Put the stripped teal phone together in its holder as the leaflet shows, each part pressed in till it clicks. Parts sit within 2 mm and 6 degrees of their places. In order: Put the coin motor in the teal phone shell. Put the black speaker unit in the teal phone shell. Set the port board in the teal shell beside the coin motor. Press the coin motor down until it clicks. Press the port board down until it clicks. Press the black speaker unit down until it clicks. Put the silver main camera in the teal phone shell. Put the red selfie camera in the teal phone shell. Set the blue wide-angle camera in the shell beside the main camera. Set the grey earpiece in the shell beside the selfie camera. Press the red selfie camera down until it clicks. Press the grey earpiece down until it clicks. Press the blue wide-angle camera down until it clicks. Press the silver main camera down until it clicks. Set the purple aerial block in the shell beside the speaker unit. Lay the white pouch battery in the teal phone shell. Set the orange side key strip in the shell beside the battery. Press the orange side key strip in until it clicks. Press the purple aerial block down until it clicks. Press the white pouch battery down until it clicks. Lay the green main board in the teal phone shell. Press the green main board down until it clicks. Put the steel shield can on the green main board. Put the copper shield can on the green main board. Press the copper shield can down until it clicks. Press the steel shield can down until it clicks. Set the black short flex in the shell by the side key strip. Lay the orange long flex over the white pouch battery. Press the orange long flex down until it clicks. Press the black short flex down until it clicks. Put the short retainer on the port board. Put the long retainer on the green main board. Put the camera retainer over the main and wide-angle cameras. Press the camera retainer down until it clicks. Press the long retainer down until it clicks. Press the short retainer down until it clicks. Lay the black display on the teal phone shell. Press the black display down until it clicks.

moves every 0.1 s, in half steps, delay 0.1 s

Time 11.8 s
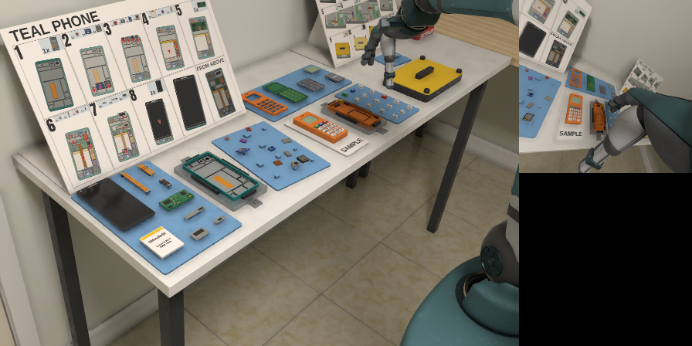C536 R568625519499600500474500597096t515488623i521606624m504606625e603557409

hold
R500496500
R500486500e500488500
R500474500e500472500
R500462500e500458500
R500452500e500454500
R500442500e501454498
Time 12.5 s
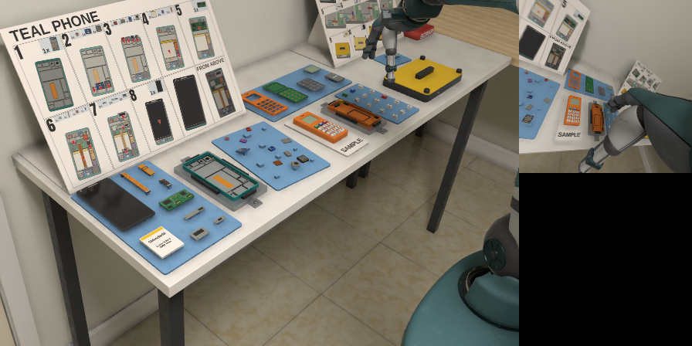C536 R568620519499600500474500597096t515488623i521606624m504606625e603553408

R500446500e501456498
R500454500e500458500
R500460500e500458500
R500458500e500458500
R500458500e500458500
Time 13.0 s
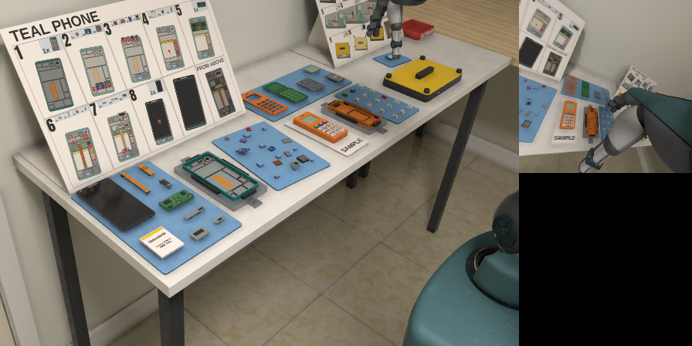C536 R568607520499600500474500597096t515488623i521606624m504606625e603541408

R500460500e500458500
R500460500e500458500
R500460500e500458500
R500458500e500458500
R500458500e500458500
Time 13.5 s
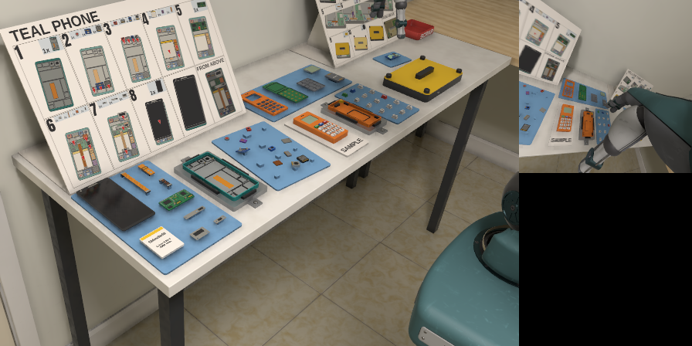C536 R568596519499600500474500597096t515488623i521606624m504606625e603531408

R500456500e500456500
R500458500e500456500
R500466500e499456502
R500480500e499466502
hold
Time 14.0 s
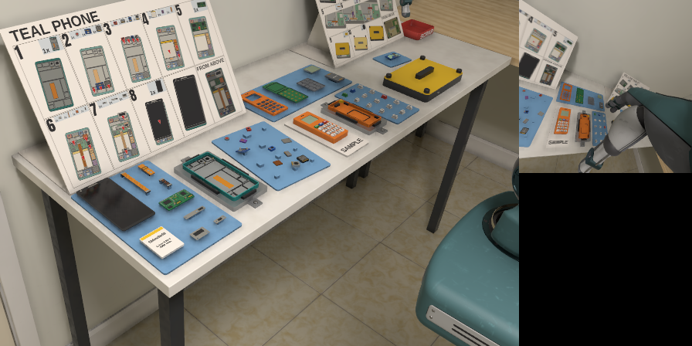C536 R568586519499600500474500597096t515488623i521606624m504606625e603520408

hold
hold
hold
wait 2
Ri499500500m500490500
Ri497500500m500466493
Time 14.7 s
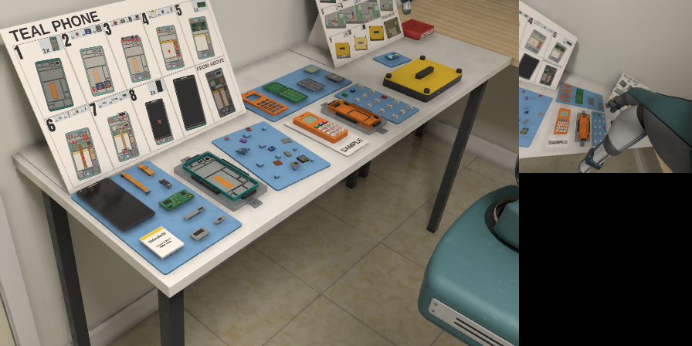C536 R568585519499600500474500597096t515488623i521606624m504606625e603518409

Ri495500500m501445471
Ri495500500m502450457
Rm502472461
hold
Rm500497492
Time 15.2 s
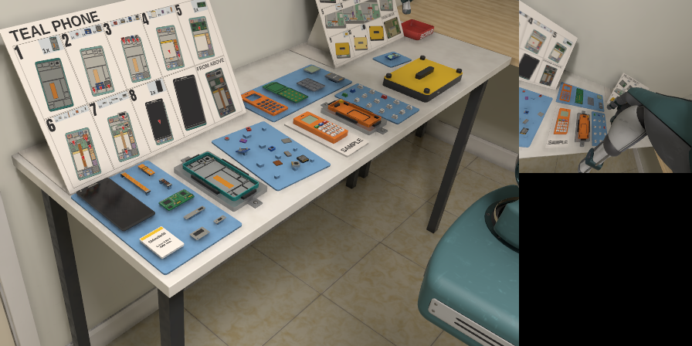C536 R568585519499600500474500597072t515488623i516605624m506545585e603518409

Rm500500495
Rt500504501i500492501
R490510502500498500500t500512501i500483498m500501497
R478524505500496500500t500512501i500484497
R461544510500494500500t500512499i500485488
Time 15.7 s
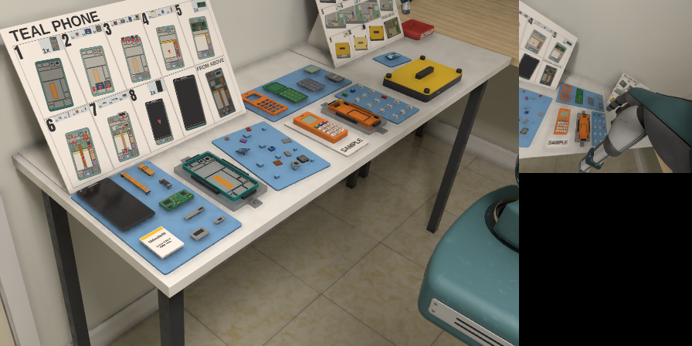C536 R567585520499600500474500597062t515492624i515596625m506544575e603518409

R447560511499492502500t500510494i501487485
R436572515499490502500t500512486i501489487
R430578515502488501500t500511484i501491494
R428580516502488501500t501511488i501491499
R426580514500490503500t501512494i501489500
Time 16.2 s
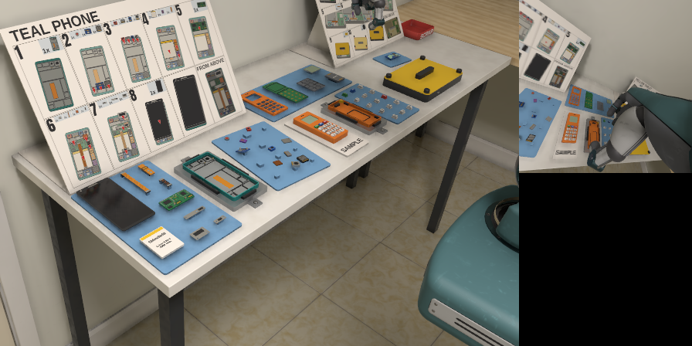C536 R554601523499600499467500594031t516513613i516574608m506544574e598520419

R426580514500490503500t501510498i500495500
R426580514500490503500t501511499i501495500
R426580514500490503500
R425580516500490503500t501505500
R426582514500492503500t500499499i501495498
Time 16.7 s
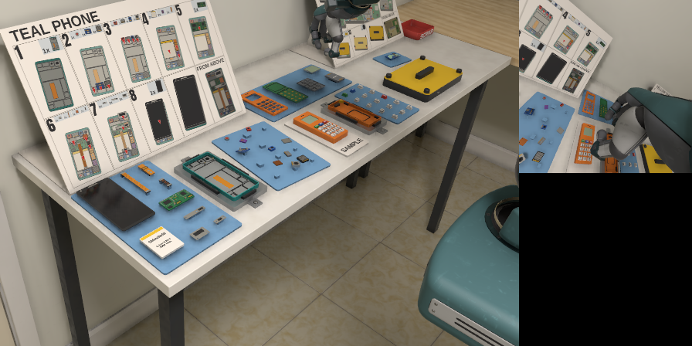C536 R536621527498600498458501591011t517528607i518564608m506544574e588526434

R426580514500492503500t500498500i500499500
R426580514500492503500t500500499i500497499
R429576514500492503500t501508497i501493497m500500498
R439566512502494501500t500501500i500499500m501500500
R453550510502496501500t500501501i499503501m500500501
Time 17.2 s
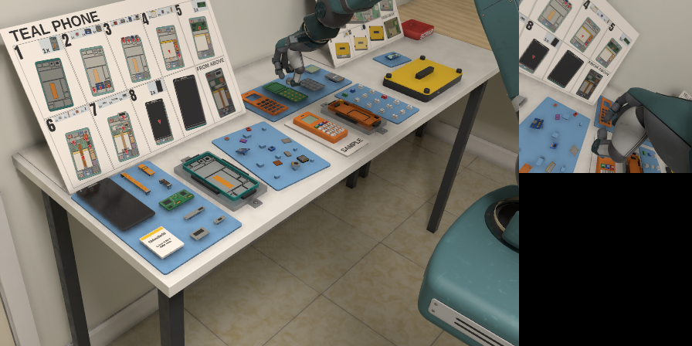C536 R518642531497600497452501588006t518530605i518560607m506544574e575539447

R472528506502498501500
hold
R498502499
hold
R498502499500500500500
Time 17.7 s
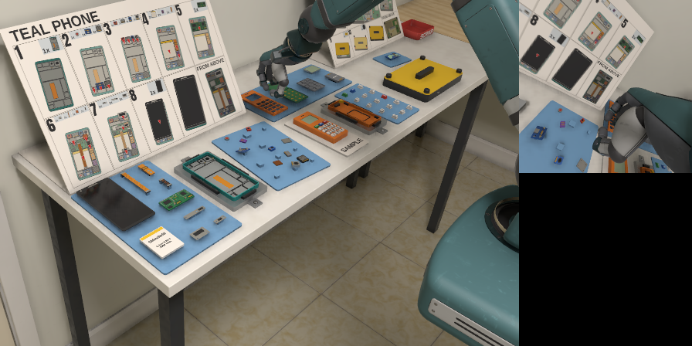C536 R512649532496600498450500586006t518531606i518562608m506544575e571544451

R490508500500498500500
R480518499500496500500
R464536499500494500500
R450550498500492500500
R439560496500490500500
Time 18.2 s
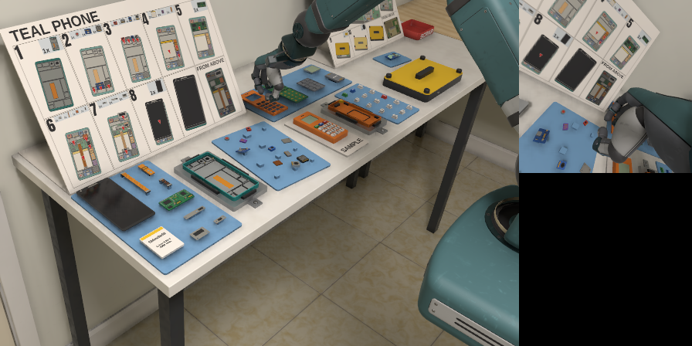C536 R508653532496600498448500585006t518531606i518563608m506544575e568547453

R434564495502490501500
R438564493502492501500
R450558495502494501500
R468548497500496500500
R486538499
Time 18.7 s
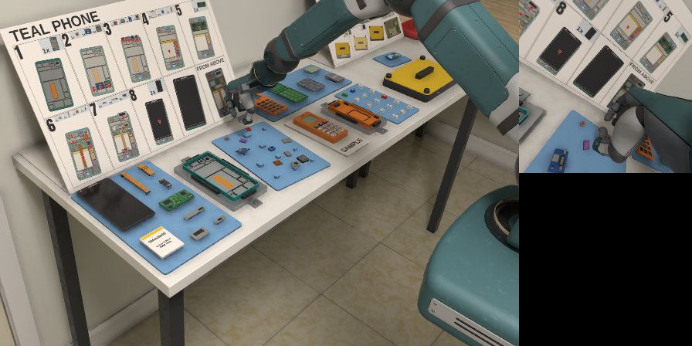C536 R493668531497600497442500581006t518531606i518563608m506544575e558561457

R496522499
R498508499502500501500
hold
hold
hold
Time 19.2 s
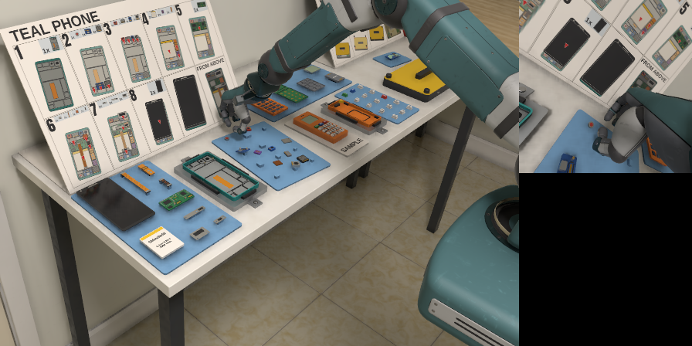C536 R491674531497600498441500581006t518531606i518563608m506544575e556566459

R494508495500498500500
R486518491
R485524490500498500500
R488522493500498500500
R494518495
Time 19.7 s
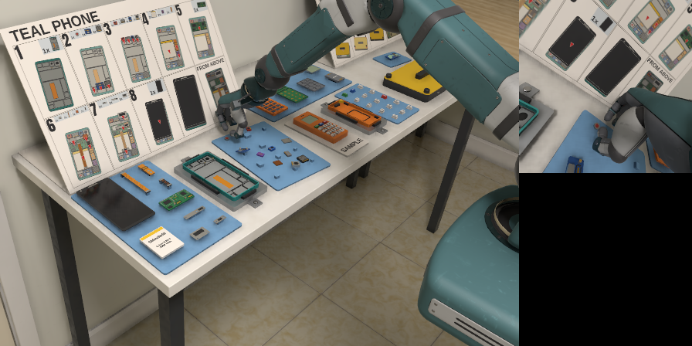C536 R489677530497600497440500580006t518531606i518563608m506544575e555568459

R498516499
R500512500
R500508500
R500504500
hold
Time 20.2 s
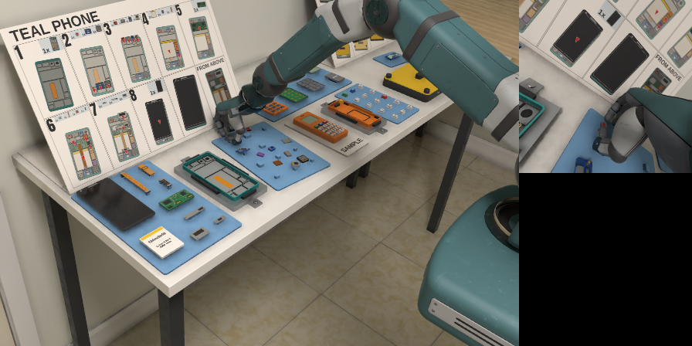C536 R488680529497600498439500580006t518531606i518562607m506544575e554570459

Rt500505500i500495500
hold
hold
Ri501495500
Rt500496500
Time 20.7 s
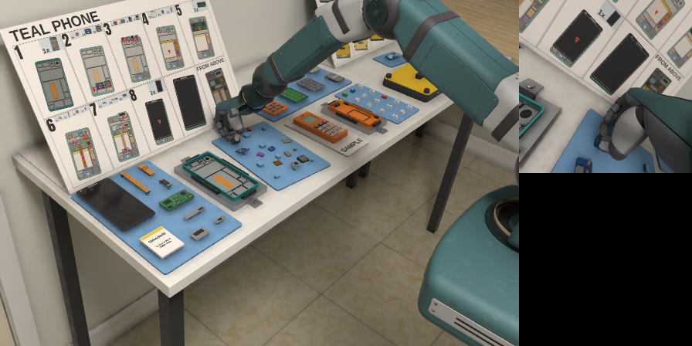C536 R488680529496600498439500580001t518536606i518559608m506543574e554570459

Rt500498499i500499499m500500499
Rt500501498i500498498m500500497
hold
Rt500503499i500497499m500500497
R500500500m500500497
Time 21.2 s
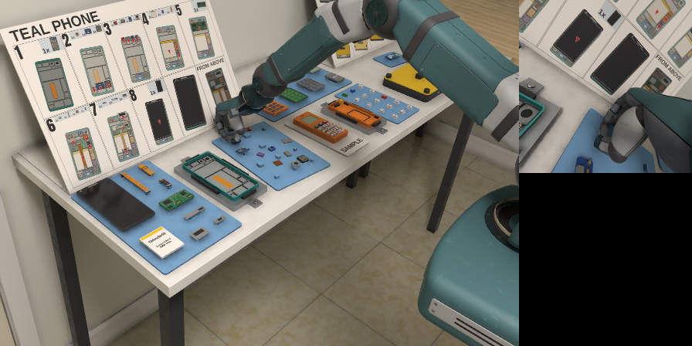C536 R488680529497600498439500580001t517535605i519557607m506544572e554570459

R500496500m500500497
R500494500m500500497
R500490500t501503499m500500497
R500484500m500500497
R500476500
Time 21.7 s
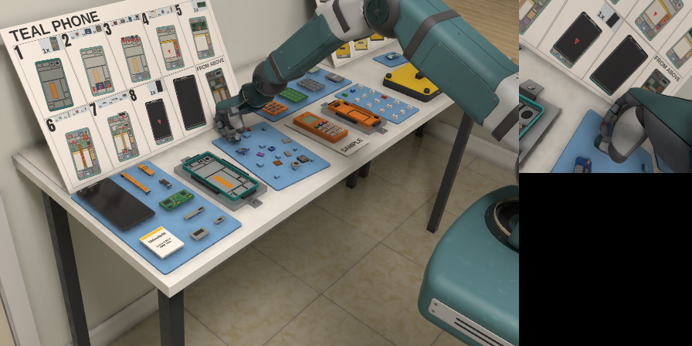C536 R488679529497600497439500580001t518535606i519557607m506544567e554570459

R500464500t500503499m500501498
R500456500
R500452500
R500458500
R500474500
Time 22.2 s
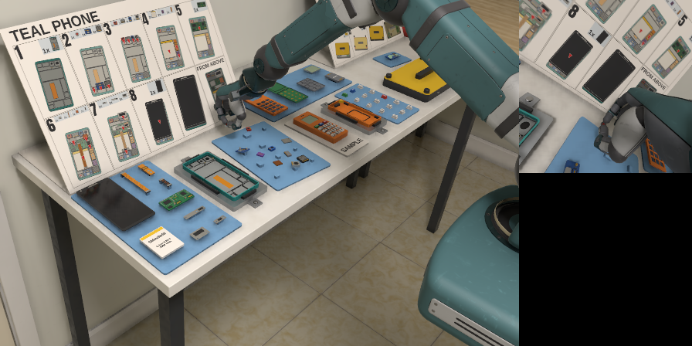C536 R488669529496600498439500580001t518535606i519557607m506545565e556564457

hold
hold
R500500500
R501500498
R504498485500498500500
R507498467
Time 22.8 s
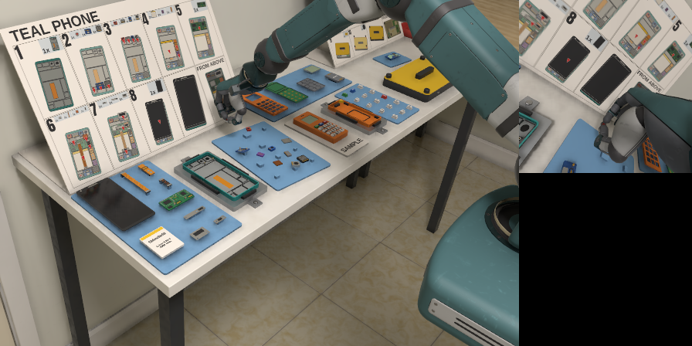C536 R488667529497600497439500579001t518535606i519557607m506545565e556562456

R514496442500494500500
R518496422500492500500
R522494407500492500500
R522494401500490500500
R523494397498490499500
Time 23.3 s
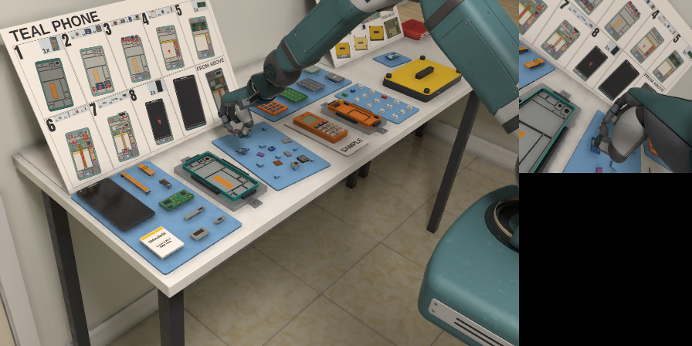C536 R493666511496600498435499576001t518535606i519557607m506545565e558552449

R522496394498488499500
R521496396498488499500
R520494403498488499500
R517494416498490499500
R513496433498492499500
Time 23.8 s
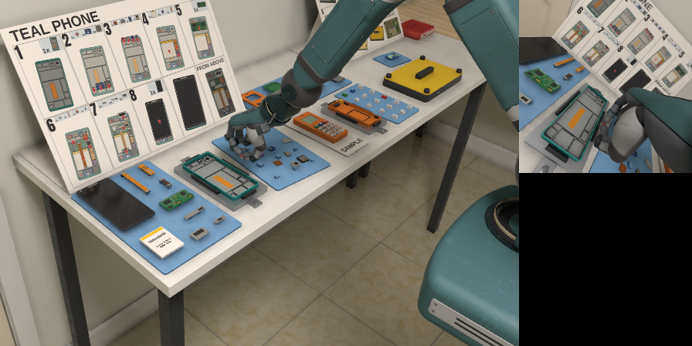C536 R499664486497600498428499569001t518535606i519557607m506545565e561541438

R505500463
hold
hold
hold
R501500498500500500500
hold
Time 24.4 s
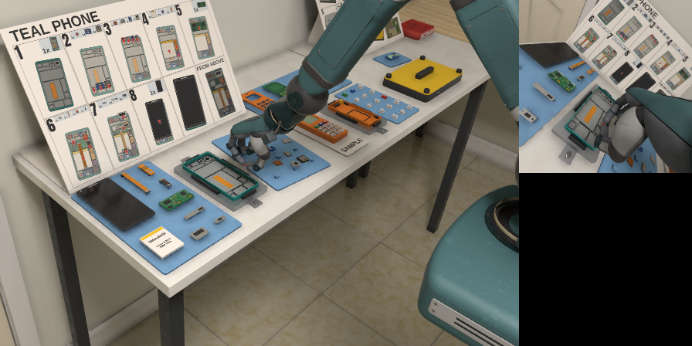C536 R500664479497600497426500567001t518535606i519557607m506545565e562538434

R497502495500498500500
R490508487500496500500
R485514475500494500500
R480520465500490500500
R478524464500490500500
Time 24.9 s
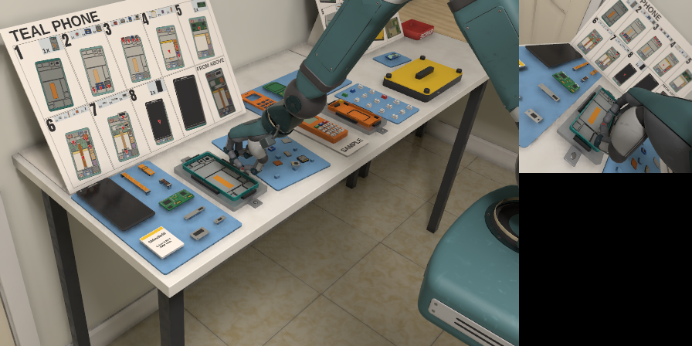C536 R498666477498600497424500565001t518535606i519557607m506545565e560539434

R482526472500492500500
R487524481
R495520491
R498514496
hold
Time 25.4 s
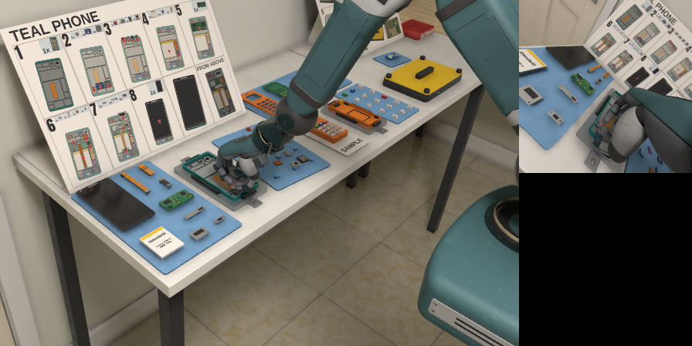C536 R494672471498600497421500561001t518535606i519557607m506545565e556542434

hold
hold
R500504500
R500510500
R500512500
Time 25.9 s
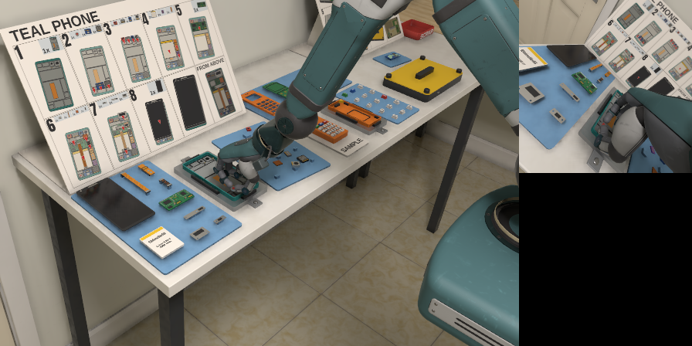C536 R494673471498600497421500561001t518535606i519557607m506545565e555543434

R500510500
R500508500
R500506500
hold
Rt500502499
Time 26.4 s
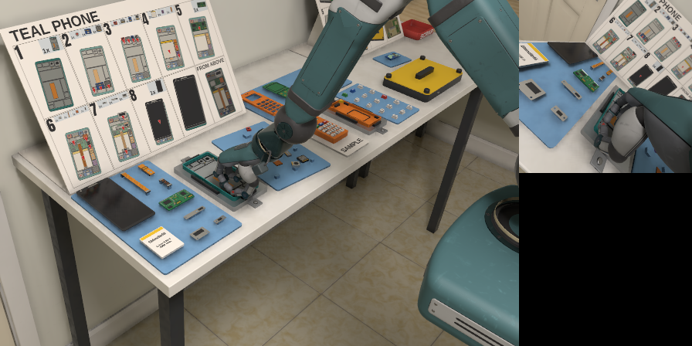C536 R494676471498600497421500561001t518535606i519557607m506545565e554544435

Rt500501500i500499500
Rt500499500i500501500
Rt500496500i500504500
hold
Rt500498500i499504500m500499504
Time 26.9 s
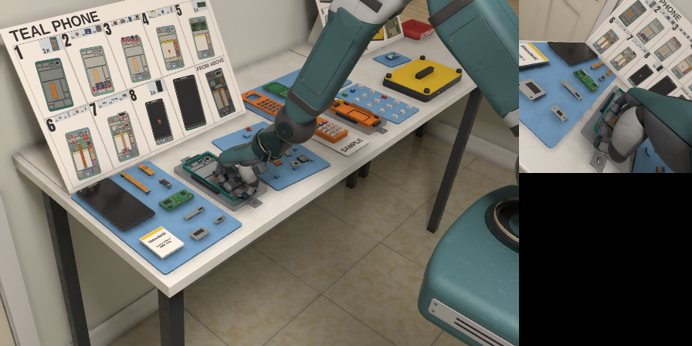C536 R494675471498600497421500561004t518533606i519559607m506545565e554545435

R500498500m500500506
R500492500m500500506
R500484500m500500505
R506474499
R511464499
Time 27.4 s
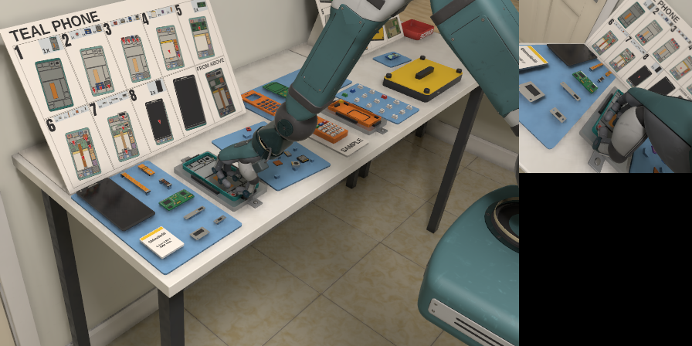C536 R494673471498600497421500561006t518532606i518562607m506544572e554543434

R516456500m500500502
R517456498500502500500
R511472499
R506490499
hold
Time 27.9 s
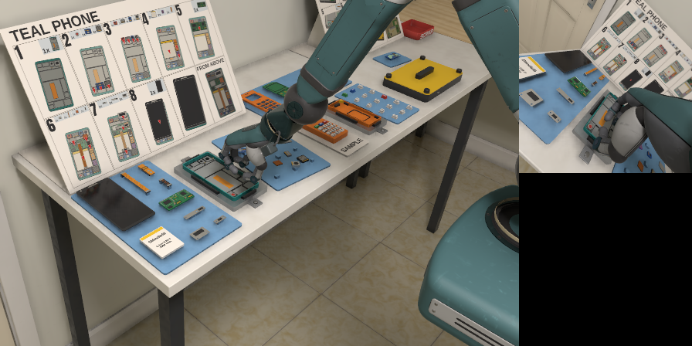C536 R498664470498600497421500562006t518532606i518562607m506544574e561537431

R499500502
hold
hold
R511502512501502498500t499493501i499506500
R524504527501506498500
R542504547503510500500
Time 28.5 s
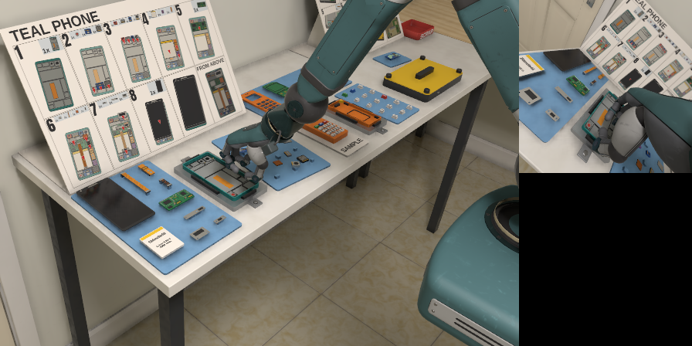C536 R499665472498600498422500562011t517529606i518565607m506544574e561537431

R555506563504512498500t500498500
R567508576504514495500
R572510582504516495500
R575508585504516495500
R575508585505516497500
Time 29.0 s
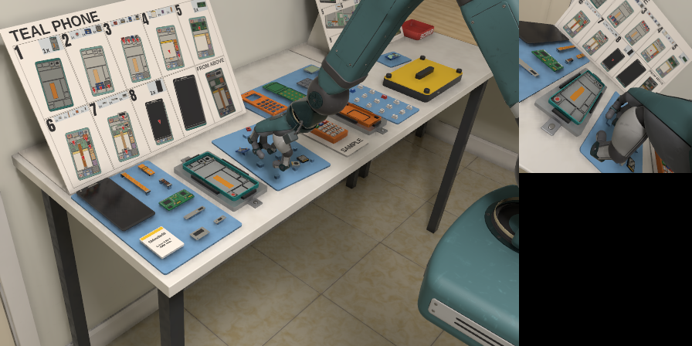C536 R514667489500600501430500571016t517525607i517568607m506544574e566537438

R575508585507516495500
R575510585505514494500
R570512578504514495500
R561514568504512495500
R541524544
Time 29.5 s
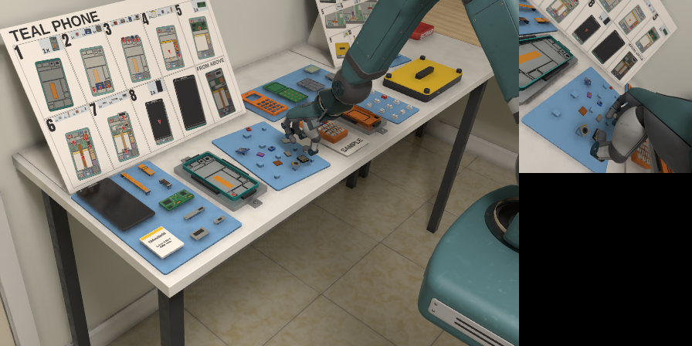C536 R531669509504600504440500580016t517525607i517568607m506544574e573540448

R522528523501504498500
R511522509
hold
hold
hold
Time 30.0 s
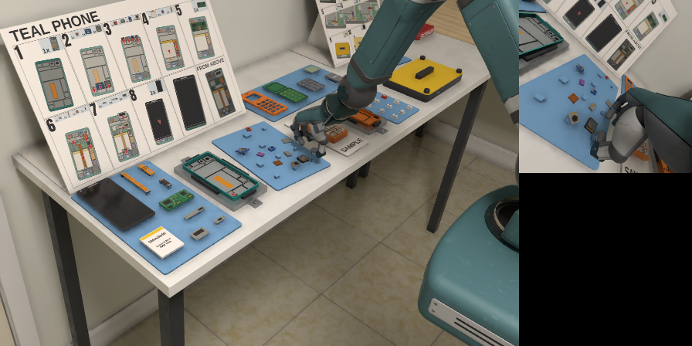C536 R536674514506600504442500581016t517525607i517568607m506544574e574544453

R492512494500498500500
R486524489500496500500
R488530490500496500500
R493526496
R497520497
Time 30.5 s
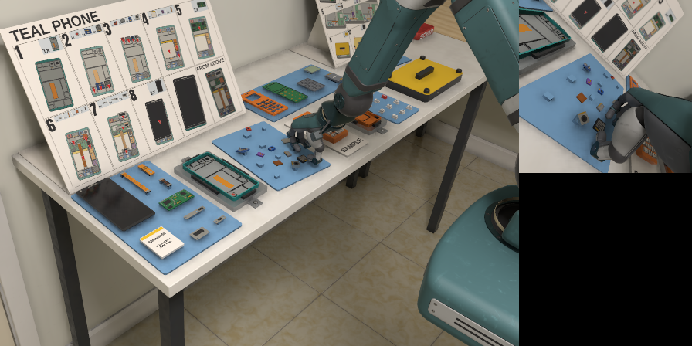C536 R534678512506600504440500580016t517525607i517568607m506544574e572546454

R498512499
hold
R501504498
Rt501505500i501496501
hold
